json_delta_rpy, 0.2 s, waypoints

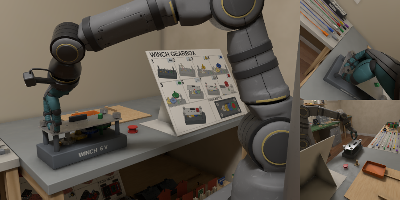R 445 268 101, -2 0 -100, 99 -13 -2, 14, tips 13 26 104, 21 53 105, 5 53 105. Base. Camera -160 508 290, 73 -65 -20, -67 -75 -1

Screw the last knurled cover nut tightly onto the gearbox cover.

{"arm": {"position": {"x": 0.9, "y": 0.2, "z": 1.5}, "rotation": {"roll": -0.2, "pitch": -1.1, "yaw": -35.8}, "grip": 0.00, "thumb": {"thumb_x": 2.2, "thumb_y": 14.8, "thumb_z": -5.0}, "index": {"index_x": -2.1, "index_y": -9.7, "index_z": -3.0}, "middle": {"middle_x": -0.2, "middle_y": -9.8, "middle_z": -4.0}}, "base": {"forward": -0.1, "left": 0.1, "turn_left": 0.0}}
